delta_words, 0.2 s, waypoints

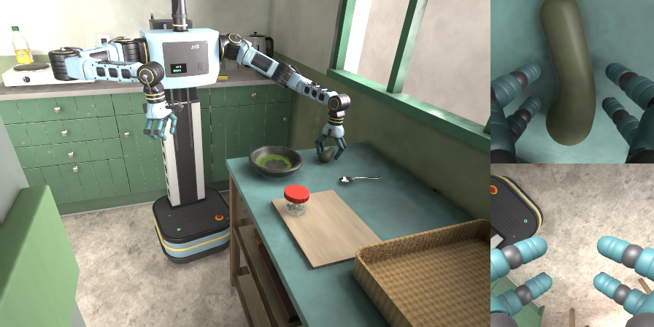R -272 452 949, 8 100 -2, -25 0 -97, 37, tips 19 -26 111, 19 27 111, -19 27 111, -19 -26 111. L 377 604 1154, -4 100 -6, 82 -1 -58, 57, tips 19 37 130, 19 -36 131, -19 -40 131, -19 39 131. Base. Camera 633, 1 50 87, 100 -2 0

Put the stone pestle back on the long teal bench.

R right 0 close 1t500500500i500500500m500500500r500500500 L right 0 open 2t500501500i500498500m500503501r500499500 B500500500
